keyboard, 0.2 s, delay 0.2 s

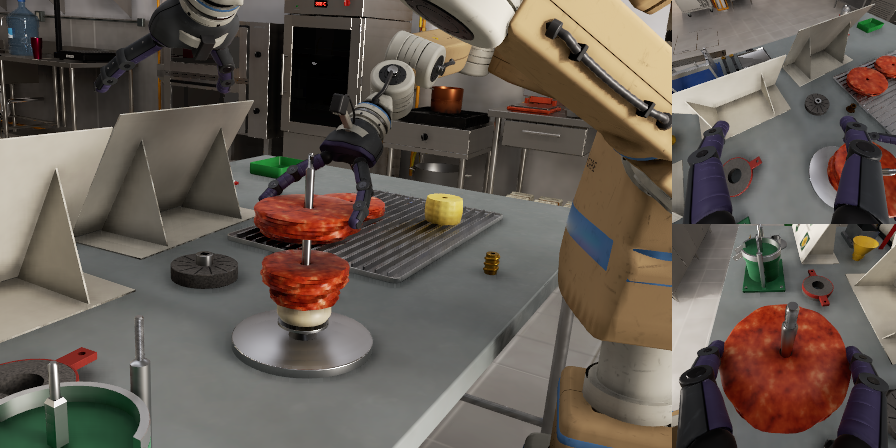R -21 228 868, -47 64 -61, -80 0 60, 126, tips 0 -76 144, 0 79 143. L -197 70 810, -44 61 67, 84 0 55, 126, tips 0 75 146, 0 -74 147. Base. Camera 1267, 2 27 96, 100 -6 0

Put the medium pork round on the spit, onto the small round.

R> f18 x3
